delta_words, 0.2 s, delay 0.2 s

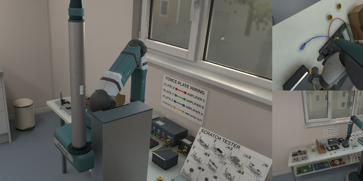R 95 861 1395, 59 79 -16, -49 51 71, 11, tips 18 29 106, 18 66 108, 6 44 74. Base. Camera 1012, 2 36 93, 100 -6 0

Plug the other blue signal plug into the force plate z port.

R left 10 down 10 away 10 tipnear 11 ccw 14 tipleft 2t500500500i500500500m500500499 B500500500
